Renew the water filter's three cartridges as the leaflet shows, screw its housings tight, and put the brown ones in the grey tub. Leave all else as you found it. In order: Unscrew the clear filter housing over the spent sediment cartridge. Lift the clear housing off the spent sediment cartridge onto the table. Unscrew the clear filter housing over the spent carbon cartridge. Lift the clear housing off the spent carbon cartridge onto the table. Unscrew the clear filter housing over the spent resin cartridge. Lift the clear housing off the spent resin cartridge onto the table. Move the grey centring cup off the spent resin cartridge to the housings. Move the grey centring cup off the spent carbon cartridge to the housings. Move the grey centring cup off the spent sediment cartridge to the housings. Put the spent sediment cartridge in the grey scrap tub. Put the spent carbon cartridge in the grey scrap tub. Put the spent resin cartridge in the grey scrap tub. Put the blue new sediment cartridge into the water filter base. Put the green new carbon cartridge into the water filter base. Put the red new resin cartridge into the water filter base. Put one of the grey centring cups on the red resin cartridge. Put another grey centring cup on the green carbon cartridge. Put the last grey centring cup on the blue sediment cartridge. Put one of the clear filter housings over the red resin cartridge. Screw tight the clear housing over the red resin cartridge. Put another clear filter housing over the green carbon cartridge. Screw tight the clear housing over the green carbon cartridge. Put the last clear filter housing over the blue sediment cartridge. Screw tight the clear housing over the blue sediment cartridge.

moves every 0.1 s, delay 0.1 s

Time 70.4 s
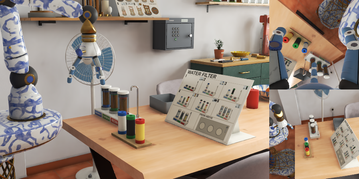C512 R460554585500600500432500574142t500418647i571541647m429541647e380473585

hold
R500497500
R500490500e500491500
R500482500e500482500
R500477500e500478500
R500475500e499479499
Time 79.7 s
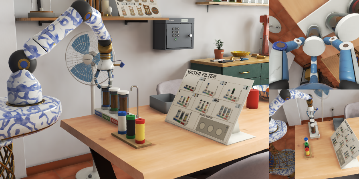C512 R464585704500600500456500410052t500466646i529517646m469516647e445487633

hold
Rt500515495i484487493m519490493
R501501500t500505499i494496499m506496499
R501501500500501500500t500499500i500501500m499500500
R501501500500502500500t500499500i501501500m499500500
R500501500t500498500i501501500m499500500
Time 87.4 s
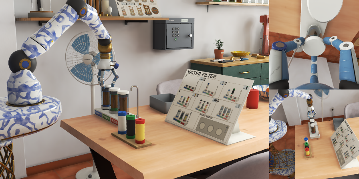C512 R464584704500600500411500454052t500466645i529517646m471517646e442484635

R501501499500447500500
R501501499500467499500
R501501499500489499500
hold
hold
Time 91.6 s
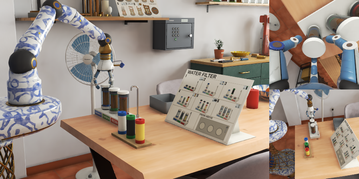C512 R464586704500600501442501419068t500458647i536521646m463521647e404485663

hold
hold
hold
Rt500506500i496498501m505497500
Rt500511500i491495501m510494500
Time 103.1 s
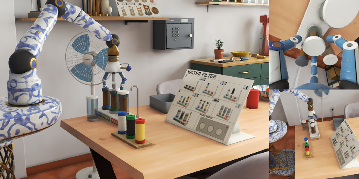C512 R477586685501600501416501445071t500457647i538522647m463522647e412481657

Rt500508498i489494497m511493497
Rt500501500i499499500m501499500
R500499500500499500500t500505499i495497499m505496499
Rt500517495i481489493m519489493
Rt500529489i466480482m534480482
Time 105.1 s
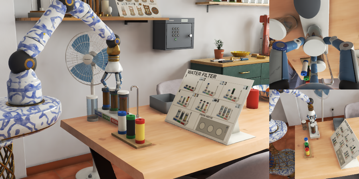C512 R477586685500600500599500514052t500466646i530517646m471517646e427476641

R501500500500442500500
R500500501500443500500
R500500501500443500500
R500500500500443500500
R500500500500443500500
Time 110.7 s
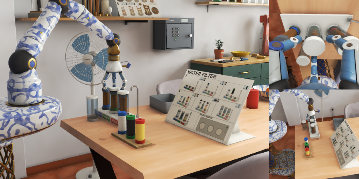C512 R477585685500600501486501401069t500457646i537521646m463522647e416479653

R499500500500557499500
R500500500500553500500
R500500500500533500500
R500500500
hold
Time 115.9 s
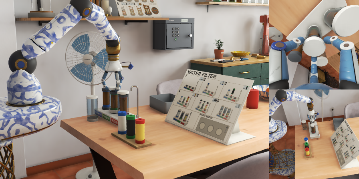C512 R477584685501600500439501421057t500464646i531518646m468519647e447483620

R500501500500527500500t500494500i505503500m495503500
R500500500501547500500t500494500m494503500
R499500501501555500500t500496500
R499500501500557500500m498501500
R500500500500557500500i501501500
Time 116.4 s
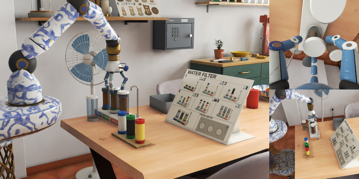C512 R477585685500600500400500492068t500458646i536521646m463522647e442480624

R500499500500557500500
R500500500500557500500
R500500501500557500500
R500500500500557500500
R500500500500557500500
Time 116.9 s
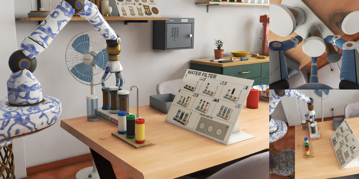C512 R477585685500600500447500585069t500458646i536521646m463522647e436477631

R500500500500557500500
R500500500500557500500
R500500500500557500500
R500500500500557500500
R500500500500557500500
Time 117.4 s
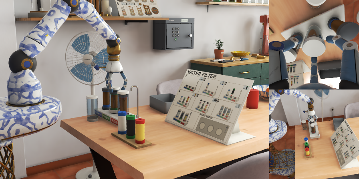C512 R477585685500600500552500586069t500458646i536521646m463522647e430476637

R500500499500557500500
R500500499500557500500
R500500500500557500500
R500501500500557500500
R500501499500557500500
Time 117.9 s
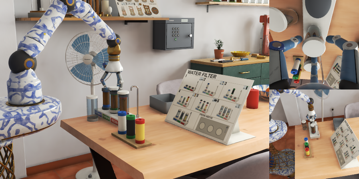C512 R477585685499600500600501493069t500458646i536521646m463522647e425477643

R500500499500556500500
R500500500500557499500
R499500500500557499500
R499500500500557500500
R500500500500557500500
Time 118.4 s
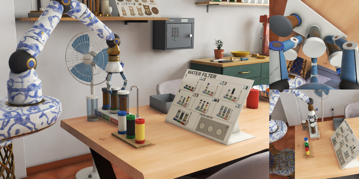C512 R477586685500600501539501408069t500458646i536521646m463522647e419478649

R500500500500557500500
R500500500500557500500
R500500500500556500500
R499501500499556500500
R499500500499553500500
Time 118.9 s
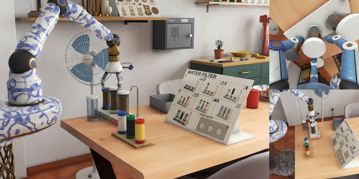C512 R477586685500600501436500423069t500458646i536521646m463522647e413481656

R500500500500533499500
hold
R500500500500501500500
hold
Rt500502500i498499500m502498500
Rt500508500i493496500m507496500
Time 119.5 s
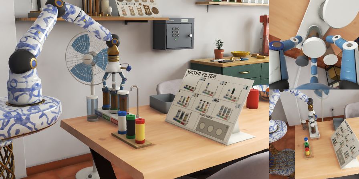C512 R477586685501600501416501445069t500458646i536521646m463522647e411482658

R500500500500499500500t500505500i496498500m504497500
Rt500509498i488493497m512493497
Rt500501500i499499500m502499500
R500499500500499500500t500499500i501500500
R500499500500495500500t500512497i484490495m515491495
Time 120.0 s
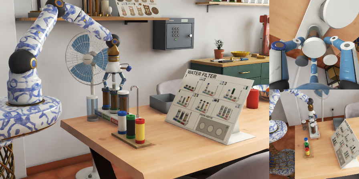C512 R477586685501600501417501444056t500464646i531519646m469518646e411482658

R500500500500475500500t500526491i468481485m531482485
R500500499500454500500t500534485i459476475m540477475
R501499499500445500500t500532485
R501499500500442500500i462476476m539479476
R501499500500442500500t500531486i464476477m539480477
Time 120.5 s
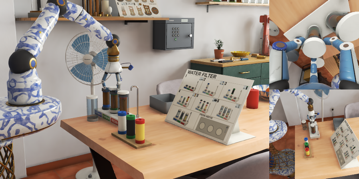C512 R477586685500600501472501404051t500467646i528519646m470515646e416479653

R501499500500442500500t500530486m538480477
R501499500500443500500
R501499500500443500500
R501499500500443500500
R501499500500443500500
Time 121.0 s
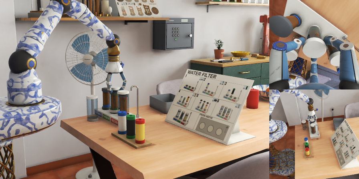C512 R477586685500600501574500432051t500467645i529519646m471516646e422477646

R501499500500443500500
R501499500499442500500i465475477m538481477
R501500500499442500500
R501500501500443501500
R501500501500443501500
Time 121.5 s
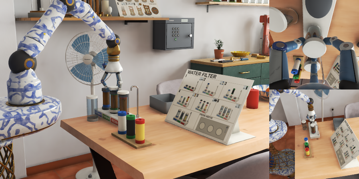C512 R477586685500600500593500536051t500467645i529518646m471516646e428476640

R501500500500443500500
R500500500500443500500
R500500500499443500500
R500500500499442500500
R500500500500442500500
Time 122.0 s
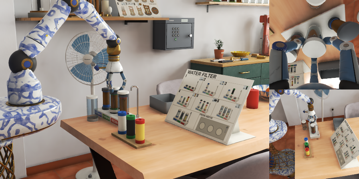C512 R477585685500600499511501599051t500466645i530517646m472516646e433477634

R500500500500443500500e513503486
R500500500500443500500
R500500500500443500500
R500500500500443500500
R500500499500443500500
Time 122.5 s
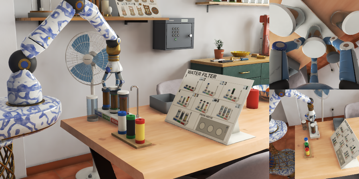C512 R477585685500600500416500554051t500467645i530518646m472516646e440479627

R500500499500443500500
R500500499500443500500
R500500499500442500500
R500500500500443500500
R500500500500447500500i462476476m536480478
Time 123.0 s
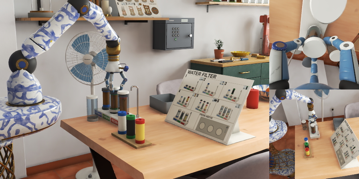C512 R477585685500600500414500450051t500467645i530517646m472517645e446482621

R500496500500467500500
R500493500500489500500
R500495500
R500498500
R500499500
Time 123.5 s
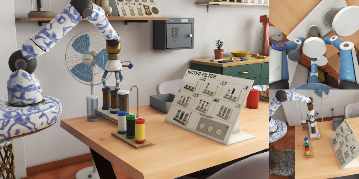C512 R477583685500600501441501420051t500467645i530517646m472517645e447483619

hold
R500498500
R500492500
R500484500
R500475500
R500467500
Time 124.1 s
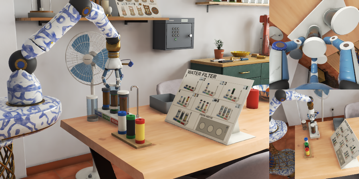C512 R477578685500600501440501420051t500467645i530517646m472517645e445480617

R500457499
R500450499500502500500
R499454499500510500500
R497464497499521500500
R492478490500536501500
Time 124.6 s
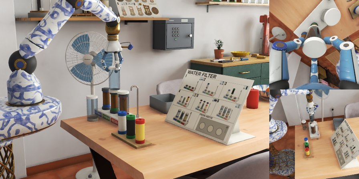C512 R477555685501600501432501427051t500467645i530517646m472517645e436472615

R487490482500547500500
R485501478500552500500i462477476m536479479
R484509479500554500500
R486515481500554501500
R488520483500554501500
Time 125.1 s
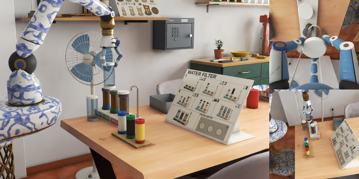C512 R469554675501600500401501511051t500467645i530518646m472516645e422464612

R491524486500554500500
R492525489500554500500
R492526490500554500500
R492526490500554500500
R493526490500554500500
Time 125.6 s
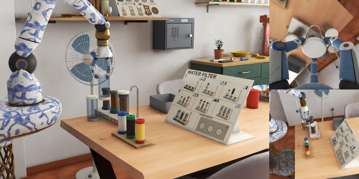C512 R464568668501600500459500591051t500467645i530518646m472516645e419463615

R493526490500554500500
R493527490500554500500
R494527491500555500500
R495527493500554500500
R496527495500551500500
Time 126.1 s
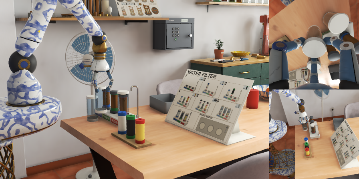C512 R461583663499600499558501581051t500467645i530518646m472516645e421465621

R497526497500535500500
R499523499500518499500
R500518499
R499513500500501500500
R500506500
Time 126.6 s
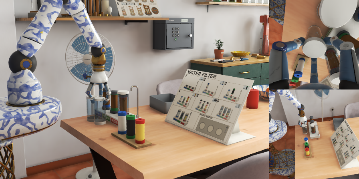C512 R460596662499600499588501547051t500467645i530518646m472516645e425469627

R500502500
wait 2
Rt500516494i479486491m520489492
Rt500499500i499500500m501500500
R500503500500499500500i501500500m499500500
Rt500499500i501501500m499501500
R500502501500499500500t500499500i501501500m499501500
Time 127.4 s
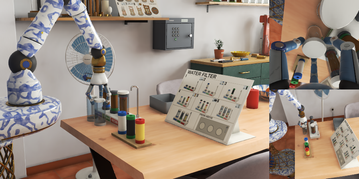C512 R460597661499600500588501547055t500464645i531519646m469517646e426469627

R500499501t500498500i502501500m499501500
R500493500500499500500t500493500i506503500m494504500
R500486500t500493501m494504501
R500478500t500495501
R501472500500502500500i502500501
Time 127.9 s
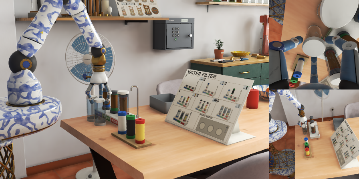C512 R460593662499600500587501548068t500457646i536522646m464521646e422467625

R504472500500513500500
R510473501500525500500
R519474504500535500500
R528473505500542500500
R536473506500547500500e509504504
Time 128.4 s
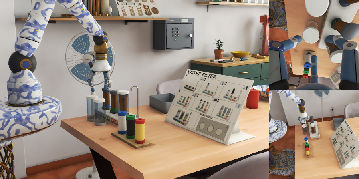C512 R466578663500600500600500507070t500457646i538521647m463522647e417464623

R540475506500550500500
R539480505500547500500
R534486506500542500500
R526497505500534499500
R518510503500526499500
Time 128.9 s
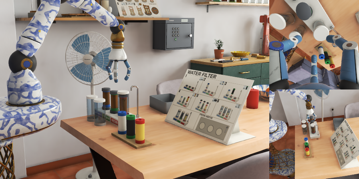C512 R486567666499600500570501429070t500457646i537521647m463522647e425469628

R510520501500515499500
R503524500
R500516500
hold
R499500500
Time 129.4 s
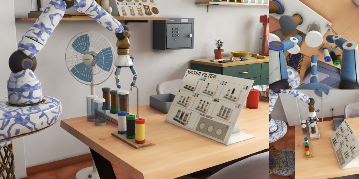C512 R490576666499600500556501417070t500457646i537521647m463522647e429472631

hold
R500501500
R499508499
R498516499
R499518500
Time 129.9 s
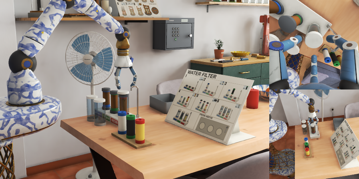C512 R489578666500600500556501417070t500457646i537521647m463522647e429473632

R499516500
R500513500
R500510500
R500505500
hold
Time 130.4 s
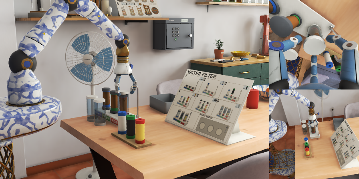C512 R489586666500600500556500417070t500457646i537521647m463522647e432475633

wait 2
Rt500503500i497499500m503498500
Rt500508500i492496500m507496500
Rt500502500i498499500m502499500
R500500500500499500500t500510498i487493497m513493497
Rt500502500i498499500m502499500
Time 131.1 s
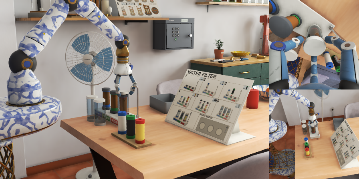C512 R489586666500600500556501417061t500461646i533519647m467519647e432475633

Rt500504500i500499500m504498500
R500499500500499500500t500507499i488493497m511494497
R500500500500495500500t500521493i472484487m528484487
R500500500500476500500t500532485i459477474m539477475
R500500500500455500500t500529487i463478478m537480478
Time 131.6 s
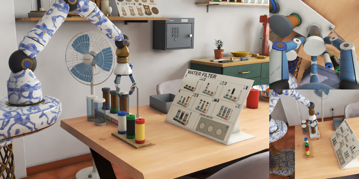C512 R489586666500600500563500422052t500466646i529519646m470515646e432475632

R499500499500446500500t500526489i468477481m537485481
R499499499500448500500t500524490i472476483m537487482
R500499499500467500500t500523491i472477484m535487483
R500500500i471479484m533486484
Rt500523491
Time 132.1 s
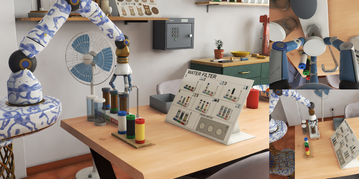C512 R489586666500600500599500489052t500466646i530518646m471516646e435475628

R500500500500500500500i471480485
Rt500517494i477485490m525489490
Rt500506499i492494498m509496498
Rt500499500i500500501m499500500
R500500501500499500500t500499500i501500500m499501500
R500499501t500499500i501501500m499501500
R500496500t500498500i502501500m499501500
R500491500t500494500i505502500m495503500
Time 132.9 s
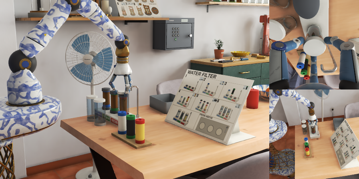C512 R489585666500600500600500490057t500464646i532519647m468517646e434475628

R500483500t500493500m495504500
R500478500t500496500
R500477499i502501500
R500480499
R500488500
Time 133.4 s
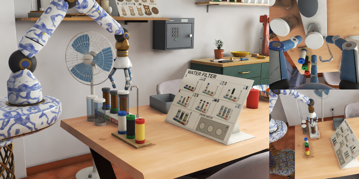C512 R489575666500600500600500490068t500458646i536521647m463521646e430471626

hold
Rt500500501
hold
R500500500500504500500t500502500i498498500m502499500
R500500500500524500500t500508500i493496500m507496500
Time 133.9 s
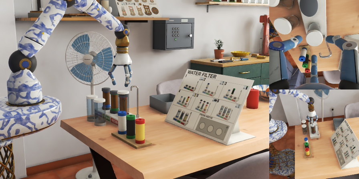C512 R489573666500600500599500489069t500458647i536521647m463521646e430471626

R500500500500546500500t500512500i490494500m510494500e496500505
R500499500500556500500t500512500i489494500m510494500
R500499500500557500500t500512500i489494500m510494500
R499500500500557500500t500511500i489494500m510494500
R499500500500557499500t500505500i495497500m509495500
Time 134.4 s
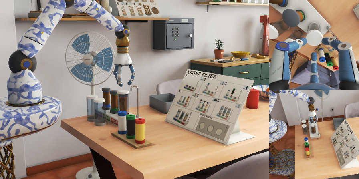C512 R489573666500600500553500415039t500474647i523514647m475514647e427471631

R500500500500557499500t500505500i495497500m505498500
R500500500500557500500t500502499i497498499m502499499
R500500500500557500500t500508497i490494496m508495496
R499500500500556500500t500501500i499499500m501499500
R499499500500547500500
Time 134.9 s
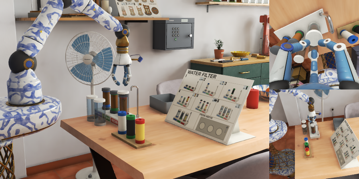C512 R489573666500600500448500414018t500483645i514508645m484509645e423472637

R500499500500539500500
R500501500500535500500e492505516
R500505500499524500500i501501500e489509524
R500510501499510500500e493510521
R500513500e498508514
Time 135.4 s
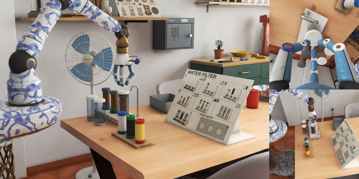C512 R489575666500600500408500461023t500481647i517510647m483510646e420475646

R500514499e500507510
R500510500e500505506
Re499502502
hold
hold
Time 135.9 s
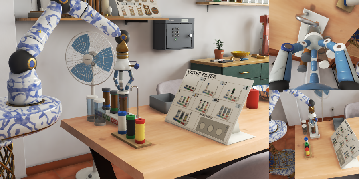C512 R489580666500600500408500461023t500481647i517510647m483510646e420478649

R500501500
R500507500500499500500e499504506
R500511500500494500500e500506509
R499509500500474500500e503502501
R500509500500453500500
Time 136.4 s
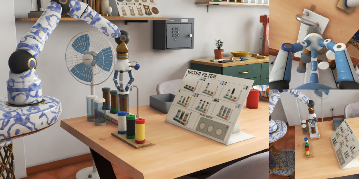C512 R489581666500600500412500453023t500481646i517510646m483510646e420478650

R500509500500444501500t500499501
R499509501499442501500t500501500i498498500m502499500
R499509501499442500500t500505498i494496497m506497497
R499509500500441501500t500508497i490493495m510494495
R499509500499441501500m510494495
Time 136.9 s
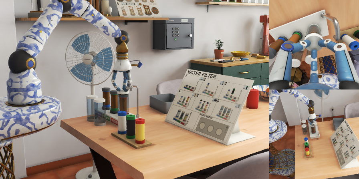C512 R489581667501600501497501400019t500482645i514509645m485510645e424475642

R499507498499442500500t500507498i492495496m508495496
R500507496499442500500t500505499i496498499m504498499
R501506496499442500500t500493504i510506505m491505505
R502506497498442500500t500490506m490506506
R502506498499441500500t500488506
